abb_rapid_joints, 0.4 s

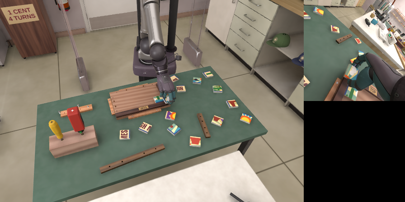R joints 4 4 12 122 21 20 -30, 464 94 910, -1 0 -100, 94 35 -1, 43, tips 15 18 124, 23 76 126, 6 76 125, -10 42 57, -22 42 51. Torso joints 557. Base. Camera 1212 -4 1675, -69 1 -73, 2 100 0
MoveAbsJ [4.5,3.6,12.4,121.9,20.6,19.9,-30.1], vmax, fine, tool0;
g_MoveTo 43.2;
Set_thumb [15.1,17.5,124.3];
Set_index [23.4,75.5,125.6];
Set_middle [6.2,75.9,125.0];
Set_ring [-9.9,41.6,56.6];
Set_little [-21.6,41.6,51.2];
Set_torso [556.7];
Set_base [0.0,0.0,0.0];

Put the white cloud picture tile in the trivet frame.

MoveAbsJ [27.9,9.8,22.7,115.4,42.0,41.6,-85.3], vmax, fine, tool0;
g_MoveTo 28.4;
Set_thumb [16.0,32.2,122.0];
Set_index [22.8,67.7,124.4];
Set_middle [6.0,69.7,123.3];
Set_ring [-10.5,42.1,56.2];
Set_little [-21.1,41.2,51.4];
